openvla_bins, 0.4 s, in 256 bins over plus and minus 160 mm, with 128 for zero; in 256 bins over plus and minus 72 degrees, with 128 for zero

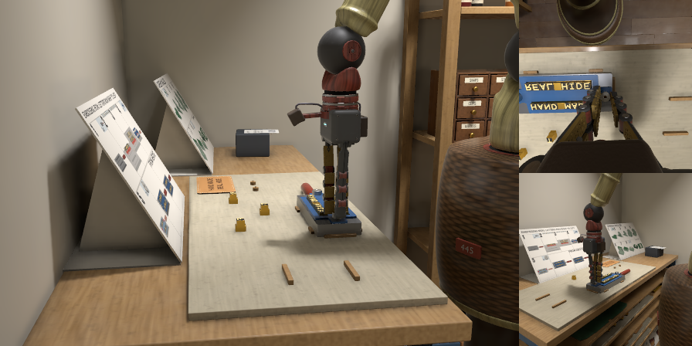R 145 59 1032, 1 98 22, 13 22 -97, 17. Base. Camera 1197, -1 -97 -22

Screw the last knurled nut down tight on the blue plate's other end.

128 129 129 129 199 145 15 128 128 128
